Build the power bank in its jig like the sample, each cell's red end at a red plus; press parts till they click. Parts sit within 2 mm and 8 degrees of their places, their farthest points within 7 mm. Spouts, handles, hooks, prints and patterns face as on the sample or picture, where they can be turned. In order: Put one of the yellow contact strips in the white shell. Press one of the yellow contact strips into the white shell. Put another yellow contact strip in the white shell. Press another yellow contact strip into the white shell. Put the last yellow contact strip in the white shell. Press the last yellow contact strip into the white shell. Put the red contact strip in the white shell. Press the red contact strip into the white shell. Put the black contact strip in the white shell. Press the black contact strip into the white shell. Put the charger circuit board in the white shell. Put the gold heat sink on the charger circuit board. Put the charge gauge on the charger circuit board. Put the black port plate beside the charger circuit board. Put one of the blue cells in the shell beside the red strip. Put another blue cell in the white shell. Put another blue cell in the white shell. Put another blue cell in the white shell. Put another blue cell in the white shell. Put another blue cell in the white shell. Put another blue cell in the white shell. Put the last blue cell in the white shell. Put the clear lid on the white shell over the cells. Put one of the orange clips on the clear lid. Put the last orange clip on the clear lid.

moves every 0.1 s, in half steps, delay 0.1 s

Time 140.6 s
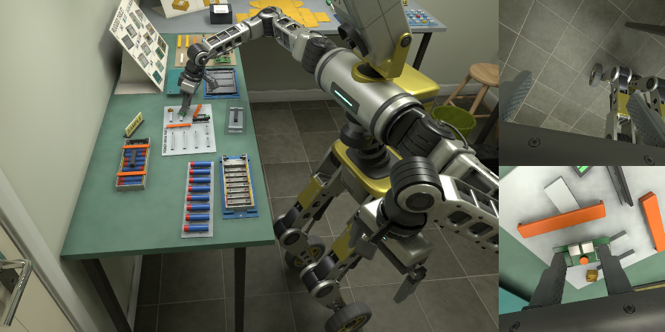C543 R445695538471596496484491402038e522625573 L559644339500600500454500589110e623621334

R496510500
hold
hold
R500500500500500500462
hold
hold
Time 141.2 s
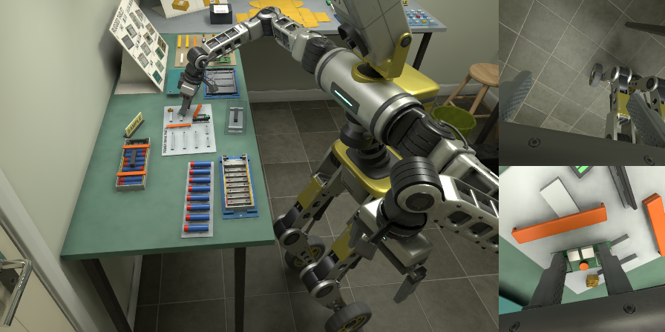C543 R444697537471596496483491402035e521625573 L559644339500600500454500589110e623621334

hold
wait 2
R500490500
R500476500
R502456498500498500500
R507444489504492498500
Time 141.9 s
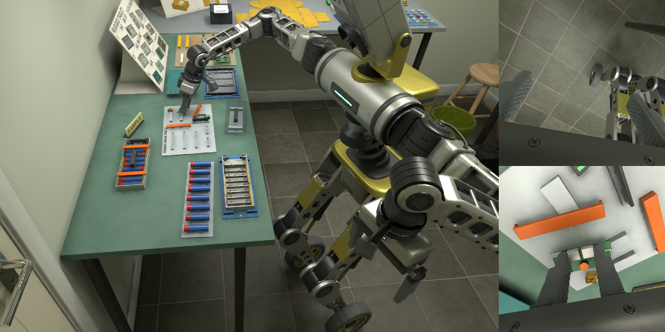C543 R444695537471596496483491402028e522625573 L559644339500600500454500589110e623621334

R529454457513468495500
R551472428521444492500
R563488411525430489500
R568500405528426487500
R568504403526424485500
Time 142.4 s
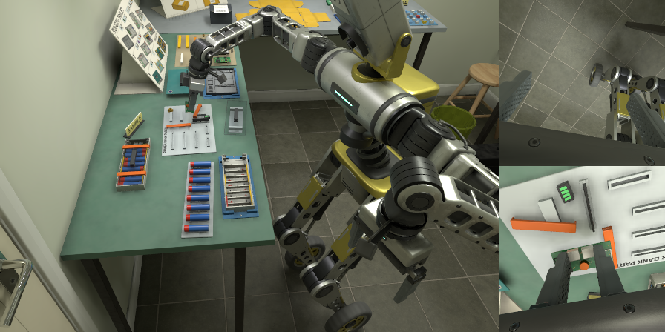C543 R456685521478597501528508404028e517624571 L559644339500600500454500589110e623621334

R570504404524424485500e441482457
R570504404520424484500e434474446
R568502403518424482500e427476433
R568502405518424480500e426480425
R570504404517424478500e426482409
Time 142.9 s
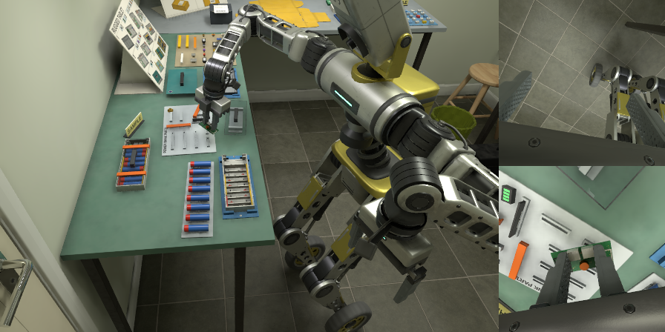C543 R473685497487599509581516444028e502619559 L559644339500600500454500589110e623621334

R568510403513430479500e432486395
R565514407510436481500e442492394
R553516424506452485500e459500408
R539518444503470488500
R522512470501486494500
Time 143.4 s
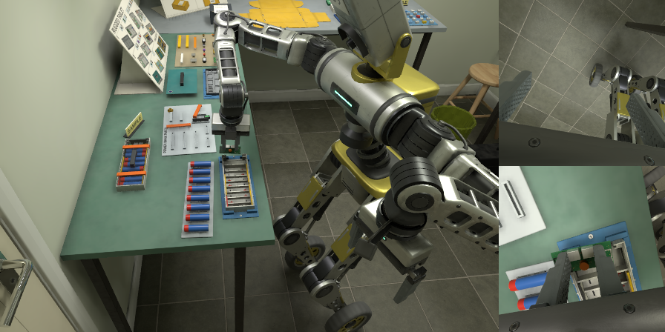C543 R490688472497598517600503504028e485616532 L559644339500600500454500589110e623621334

hold
hold
hold
hold
hold
R498508500502500500500
